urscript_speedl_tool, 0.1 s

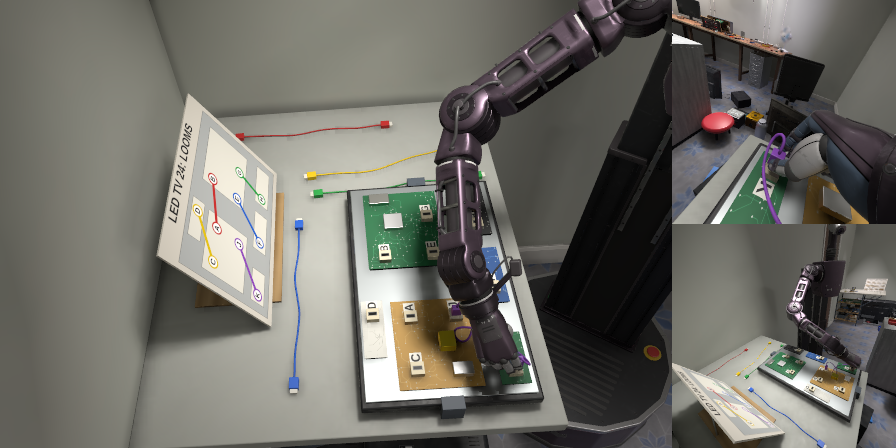R 252 953 449, 44 89 -6, 5 -9 -100, 0, tips 15 28 105, 14 48 106, 5 28 78, -8 34 50, -18 33 45. Base. Camera 1040, -5 78 63, 100 6 0

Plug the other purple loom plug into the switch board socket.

speedl(in_tool([-0.006, -0.003, 0.002, 0.03, -0.06, 0.08]), a=5)
rq_move(255)
set_thumb([0.000, 0.000, 0.000])
set_index([0.000, 0.000, 0.000])
set_middle([0.000, 0.000, 0.000])
set_ring([0.000, 0.000, 0.000])
set_little([0.000, 0.000, 0.000])
set_base([0.000, 0.000, 0.00])
